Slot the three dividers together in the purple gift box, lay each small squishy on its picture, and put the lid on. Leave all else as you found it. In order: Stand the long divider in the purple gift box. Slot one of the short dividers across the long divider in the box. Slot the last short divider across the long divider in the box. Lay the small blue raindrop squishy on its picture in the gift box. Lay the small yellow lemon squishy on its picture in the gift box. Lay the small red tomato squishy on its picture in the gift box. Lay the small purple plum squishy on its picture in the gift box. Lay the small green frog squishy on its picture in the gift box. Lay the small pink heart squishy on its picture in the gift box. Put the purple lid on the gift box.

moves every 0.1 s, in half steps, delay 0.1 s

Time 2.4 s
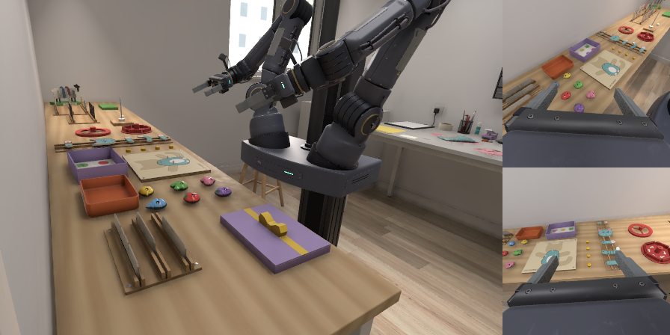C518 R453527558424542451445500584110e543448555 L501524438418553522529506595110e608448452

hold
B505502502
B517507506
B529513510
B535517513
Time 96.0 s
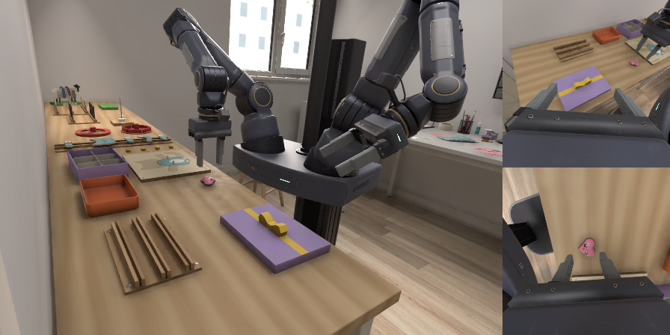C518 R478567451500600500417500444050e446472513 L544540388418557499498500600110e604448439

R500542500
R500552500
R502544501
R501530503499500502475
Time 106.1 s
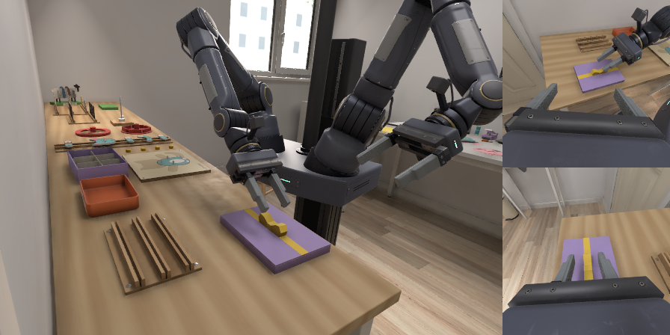C518 R520565384545557431416500445044e465477473 L564541378420557484481500598110e603447438

R502526501e507512483
R499538502
R499536502
R501528503
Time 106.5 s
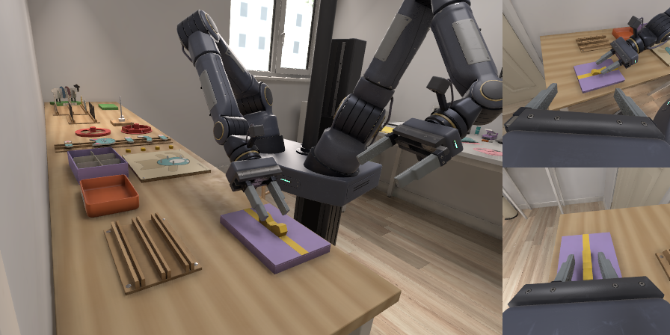C518 R520571384545557431416500445044e467480470 L564541378420557484481500598110e603447438

R501516503
hold
hold
R499498502500500500460
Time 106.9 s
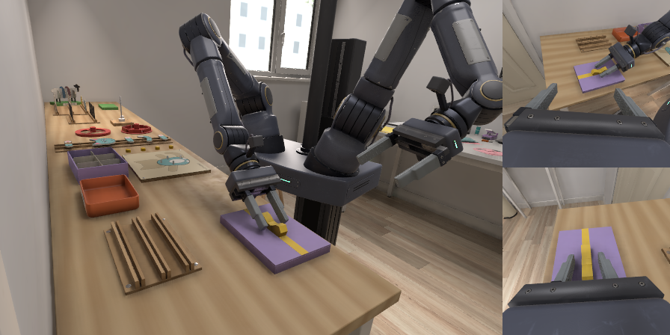C518 R521575384545557431416500445044e468481468 L564541379420557484481500598110e603447438

R499500502500500500460
R499500502500500500460
R501498503
R501498503500500500460
R501498503500500500471
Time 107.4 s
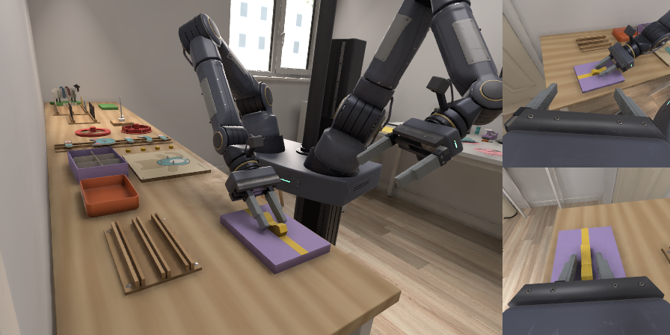C518 R521575384545557431416500445029e468482468 L564541378420557484481500598110e603447438

hold
hold
R498498504
hold
hold
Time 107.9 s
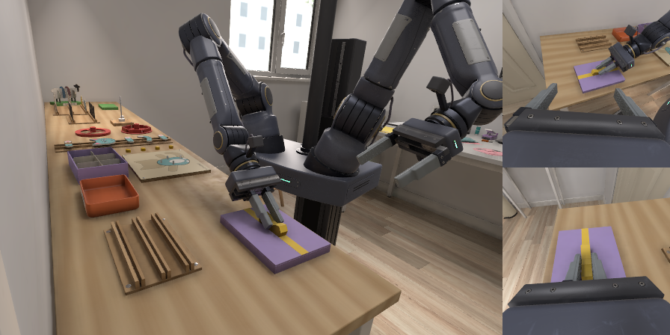C518 R520575384545557431416500445019e468482468 L564541378420557485481500598110e603447438

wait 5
R498484504
R498466504
R501440503
R498422504
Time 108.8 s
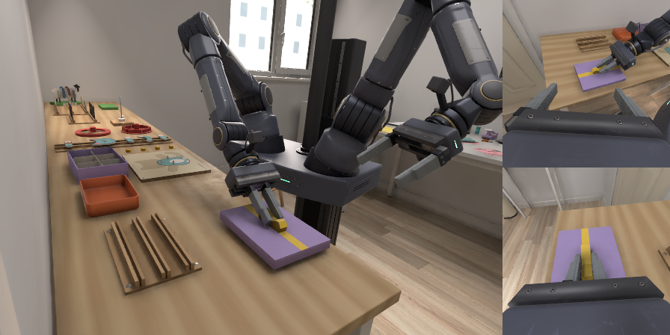C518 R520572384545557431416500445019e467480470 L564541378420557485481500598110e603447438

R486412513
R463416526e395542577
R435436540e386562588
R421468553498498499500e401570590
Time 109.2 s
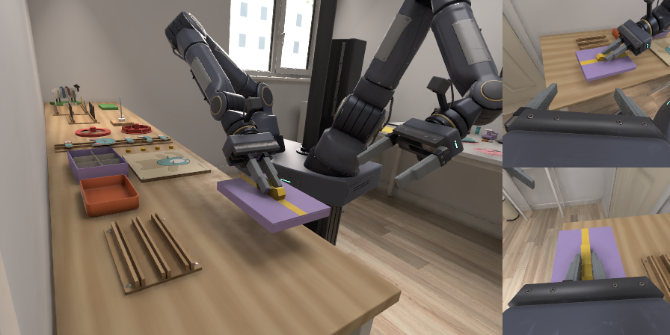C518 R516554386544558431416500446019e452481483 L564541378419557485481500598110e603447438

R413488556e415572592
R410498557500496500500e430572594
R411500560e444572596
R410500559e457568597
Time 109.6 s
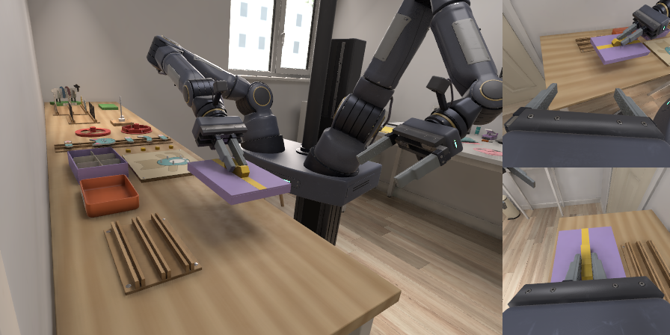C518 R497550398545558432417500445019e434495504 L564540379419557485481500598110e603447438

R412500558
R412500558
R410500557500498500500
R408500557
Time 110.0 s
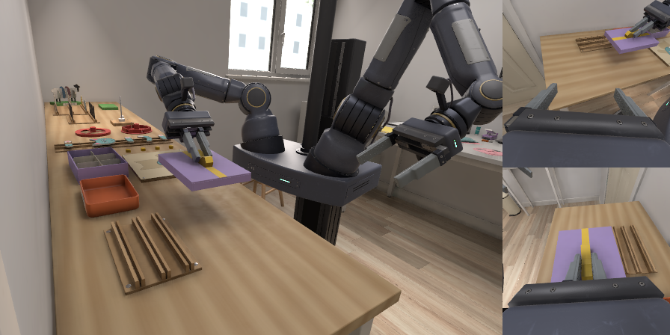C518 R477550411546558432417500444019e426509525 L564540379420557485481500598110e603448438

R408500557
R413500556501498498500
R410500557
R408500557500498500500
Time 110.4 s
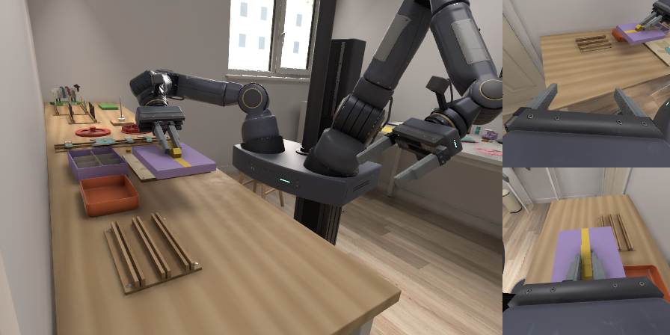C518 R457550423547558433418500443019e426519541 L564540379420557485481500598110e603448438

R411500556
R410500557
R411498556
R411498556500498500500
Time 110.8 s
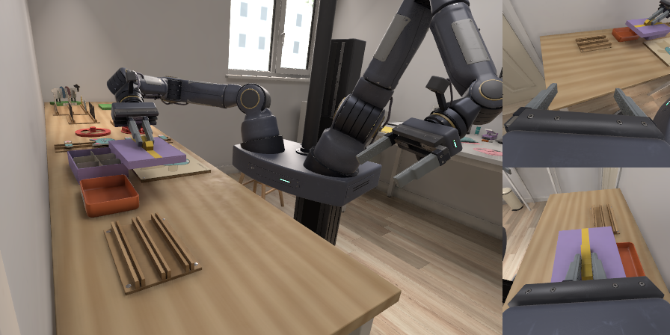C518 R437550436547557433418500442019e428525551 L564540379420557484481500598110e603448438

R411500556
R411500556
R411498556
R411500556500498500500
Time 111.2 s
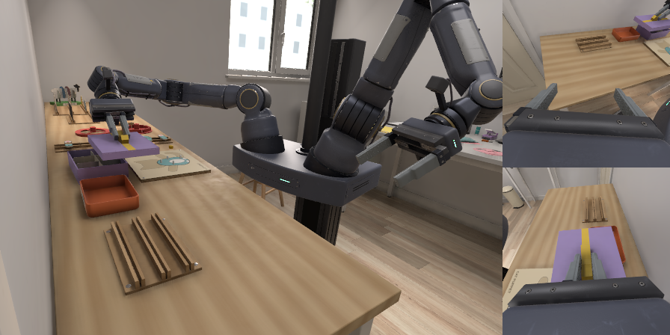C518 R417550449548557434419500441019e429527554 L564540379420557484481500598110e603448438

R411504556
R417510552
R437532541
R462550523
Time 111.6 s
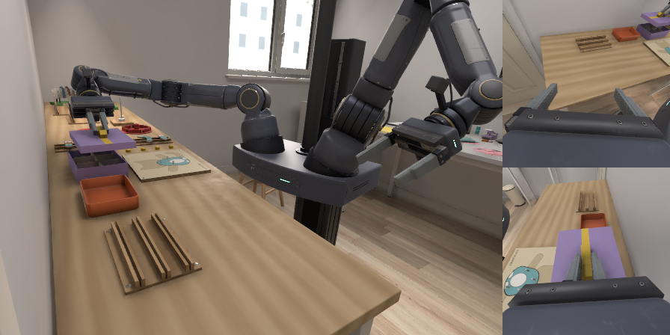C518 R397551461549557434420500440019e428528550 L564540379420557484481500598110e603448438

R483546510
R497532503
R502516501
hold
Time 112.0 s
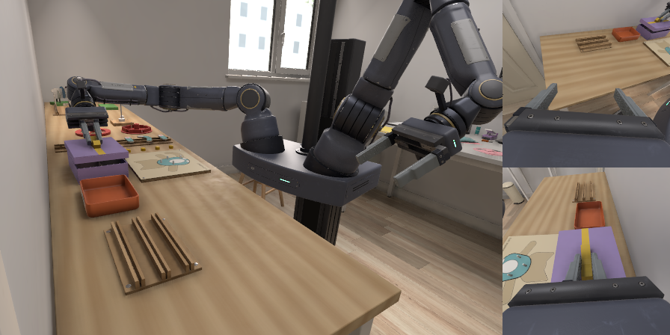C518 R392560464549557434420500440019e427532547 L564540379420557484481500598110e603448438

R501500498
hold
R502498501
hold
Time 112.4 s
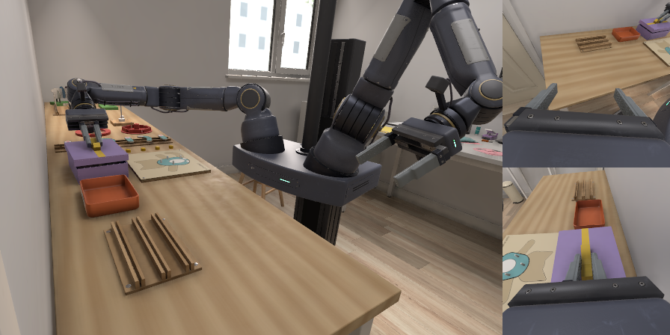C518 R392561464549557434420500441019e427533547 L564540379420557484481500598110e603448438

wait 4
R503498499
hold
hold
hold
R504498500500498504500
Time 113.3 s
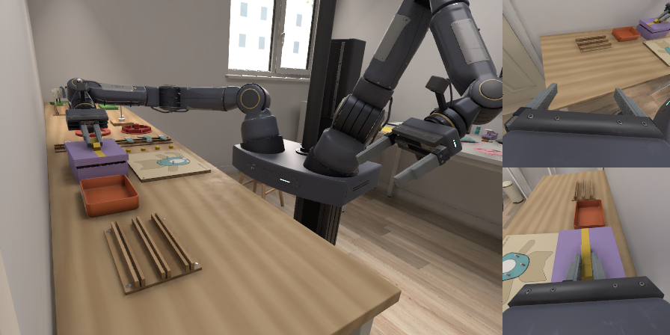C518 R392561464549557434420500441019e427533547 L564540379420557484481500598110e603448438

R509498499501498509500
R511500500500500511500
R506504501
R502506501
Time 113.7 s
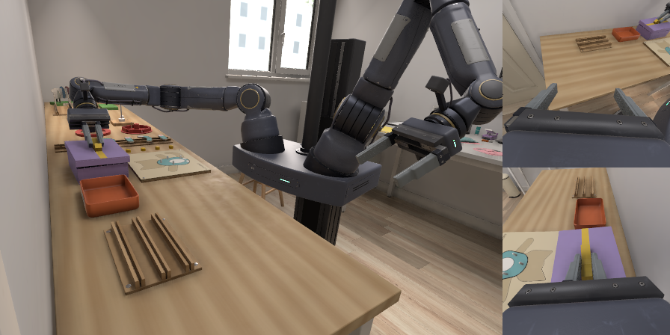C518 R393562464546560434420496440019e428532550 L564540379420557484481500598110e603448438

R498504499
R497500501
hold
R499500502
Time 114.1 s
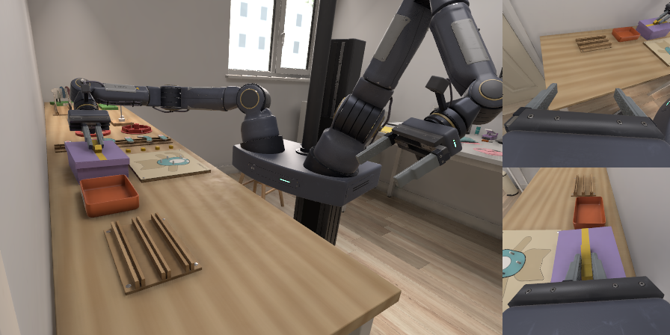C518 R392563464546560434420496440019e428533550 L564540379420557484481500598110e603448438

R497502501502500496500
R497506501501500494500
R500508500501500494500
R502508501501500494500
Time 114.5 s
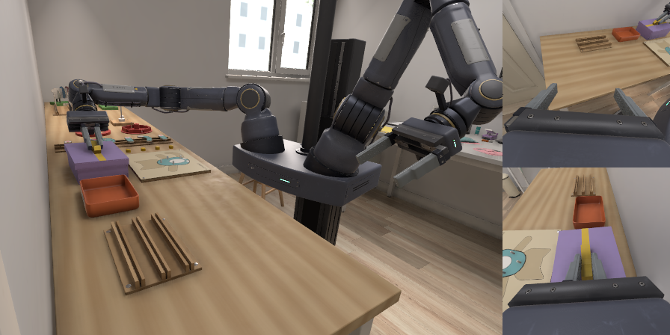C518 R392564464547559435420498440019e427533548 L564540379420557484481500598110e603448438

R503508499
R502508501
R502508501
R504506502
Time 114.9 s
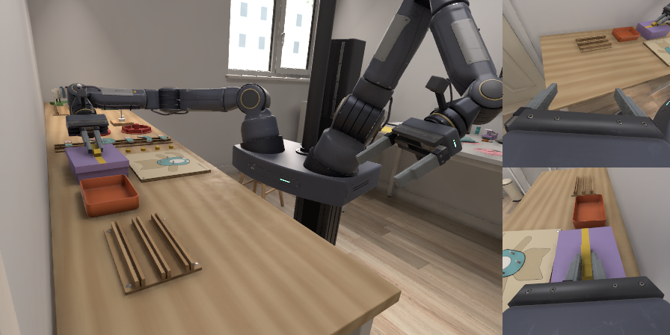C518 R392566464549558435420500440019e427535547 L564540379420557484481500598110e603448438

R504504502
R502504501
hold
hold
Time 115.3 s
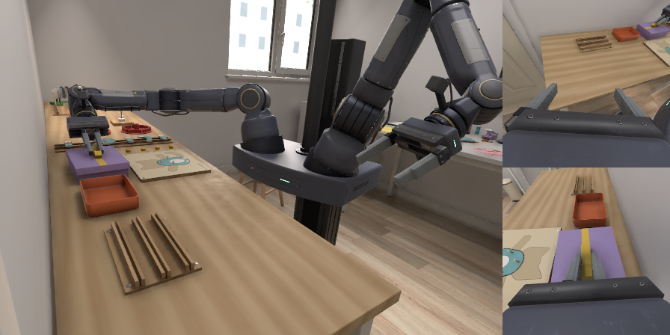C518 R392567464549557435420500440019e427536547 L564540379420557484481500598110e603448438

R502498501500500500500
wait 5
R502498501500500500525
hold
hold
hold
hold
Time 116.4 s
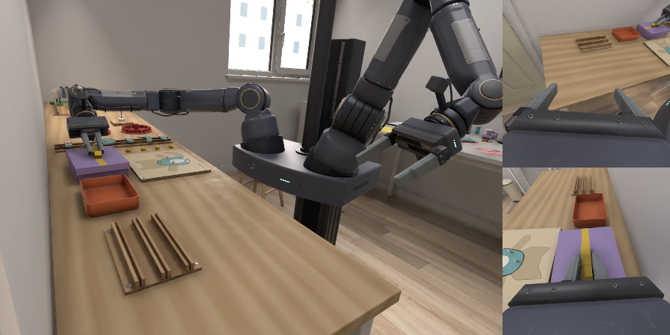C518 R392567464549557434420500440029e427536547 L564540379420557484481500598110e603448438

hold
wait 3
R503496499
R503490499
R502480501
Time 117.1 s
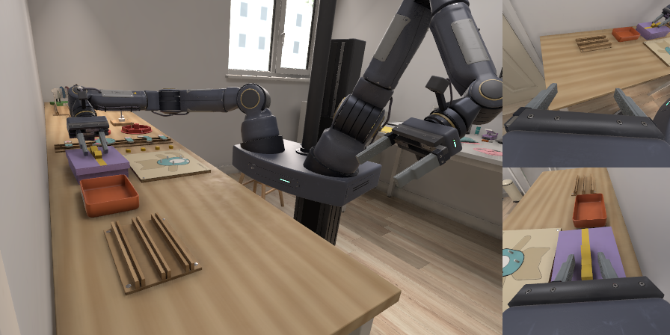C518 R392567464549557435420500440044e427536547 L564540379420557484481500598110e603448438

R502466501
R504446502
R509430508502500501516
R526426526
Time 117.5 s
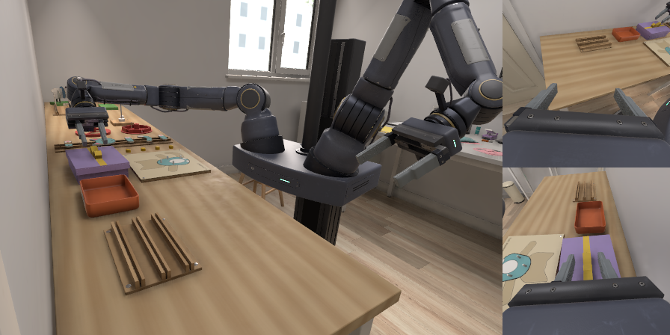C518 R392558464549557435420500440044e427532547 L564540379420557484481500598110e603448438

R542430544
R554444558
R559458560498500499500
R556466557
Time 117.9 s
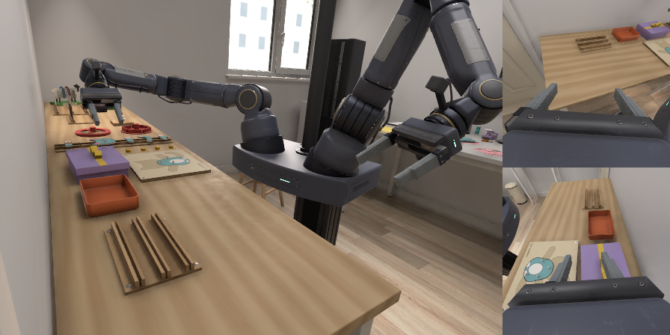C518 R402545474549558435420500440060e431524559 L564540379420557484481500598110e603448438

R546474546
R532482531
R520488519
R509494508
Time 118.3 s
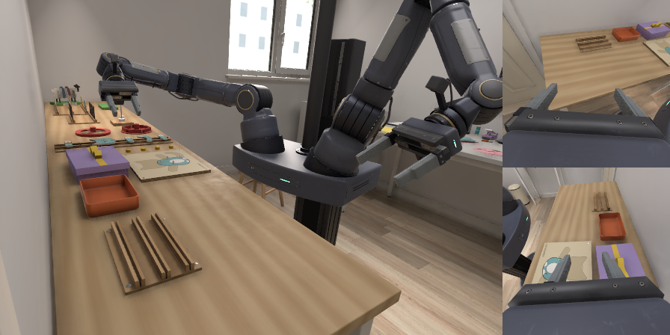C518 R410540483549558434420500440060e438522572 L564540379420557484481500598110e603448438

hold
R502498501
hold
hold
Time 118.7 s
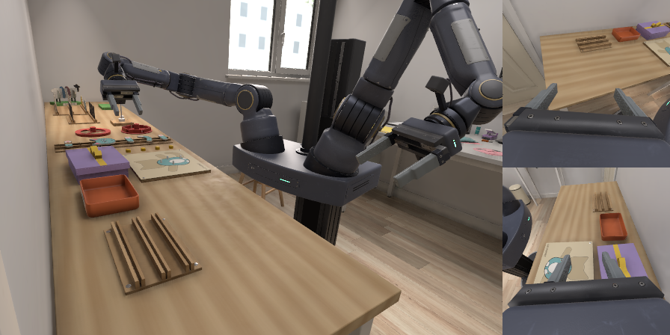C518 R411539483549557435420501440060e439522573 L564540379420557484481500598110e603448438

hold
hold
hold
hold
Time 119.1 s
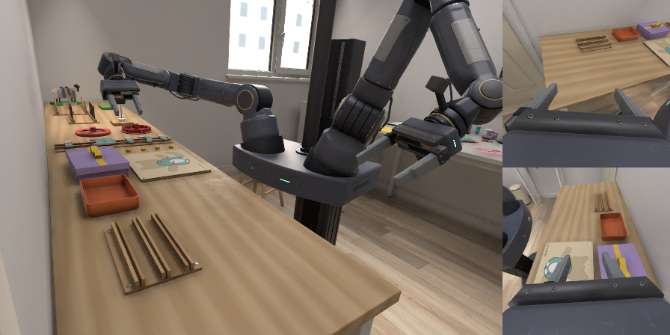C518 R411539483549557435420501440060e439522573 L564540379420557484481500598110e603448438

done
